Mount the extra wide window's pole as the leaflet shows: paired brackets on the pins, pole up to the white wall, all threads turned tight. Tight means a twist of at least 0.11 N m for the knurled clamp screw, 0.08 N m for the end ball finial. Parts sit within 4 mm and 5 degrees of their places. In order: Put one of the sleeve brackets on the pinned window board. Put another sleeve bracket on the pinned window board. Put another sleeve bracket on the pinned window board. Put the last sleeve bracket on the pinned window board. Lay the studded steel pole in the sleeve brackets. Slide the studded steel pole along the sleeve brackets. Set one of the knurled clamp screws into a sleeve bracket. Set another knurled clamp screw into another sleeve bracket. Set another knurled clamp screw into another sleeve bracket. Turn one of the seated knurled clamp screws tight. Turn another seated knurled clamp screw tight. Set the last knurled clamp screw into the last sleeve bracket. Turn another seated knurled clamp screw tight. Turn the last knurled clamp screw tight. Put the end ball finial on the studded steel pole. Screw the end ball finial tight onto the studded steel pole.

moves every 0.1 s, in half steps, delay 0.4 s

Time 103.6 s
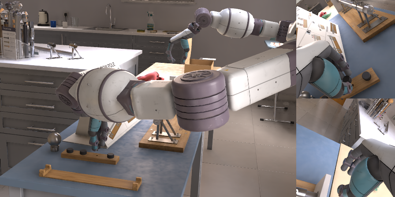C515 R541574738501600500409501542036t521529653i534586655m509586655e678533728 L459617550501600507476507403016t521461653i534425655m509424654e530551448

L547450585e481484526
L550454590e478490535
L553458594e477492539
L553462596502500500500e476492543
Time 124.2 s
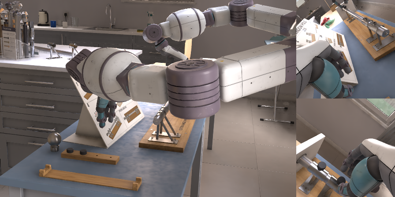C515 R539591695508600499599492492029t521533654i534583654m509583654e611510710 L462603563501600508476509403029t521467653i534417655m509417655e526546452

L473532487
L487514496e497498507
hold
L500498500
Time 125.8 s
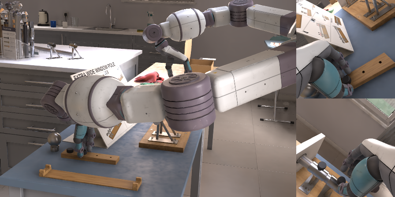C515 R539591695508600499599492492029t521533654i534583654m509583654e611511710 L446625552500600508477508403024t522464653i534420655m509420655e525555458

Lt500495498i500505499m500502498
Lt500493498i500506499m500503498
Lt500494499i500504499
hold
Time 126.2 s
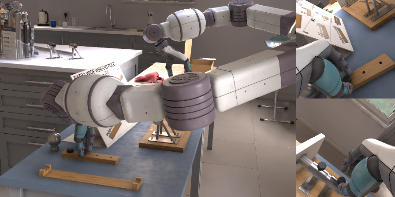C515 R539591695508600499599492492029t521533654i534583654m509583654e611511710 L447624552501600507477507403018t522461654i533422655m509424655e524555459

L500498500t501494498
L498494500
L498484500
L500476500
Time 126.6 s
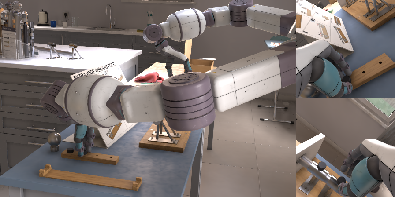C515 R539591695508600499599492492029t521533654i534583654m509583654e611511710 L447625552501600507477507403016t521461653i534425655m509424654e524555459

L502472500
L502474500
L500484500
hold
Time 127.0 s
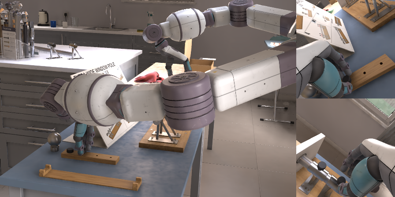C515 R539591695508600499599492492029t521533654i534583654m509583654e611511710 L446623552501600507477507403016t522461653i534425654m509424654e524555459

hold
hold
L502490502500492500500
L507478505500482500500e511482473
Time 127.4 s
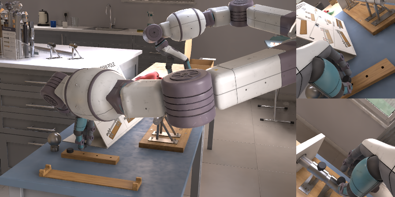C515 R539591695508600499599492492029t521533654i534583654m509583654e611510710 L447618552501600507477507403016t522461653i534425654m509424654e524553458

L516464507500468500500e519472453
L522452510500458500500e527466442
L531446512500448502500e532462435
L536440517502442502500e534456436
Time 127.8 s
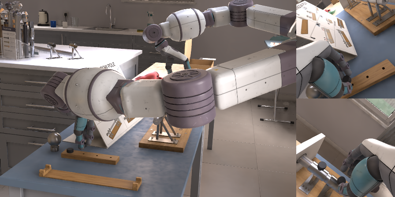C515 R539591695508600499599492492029t521533654i534583654m509583654e611511710 L447617552501600507481507402016t522461653i534425654m509424654e525553457

L543444520502442500500
L543450522502444500500
L543458524502446500500
L545462524502448500500
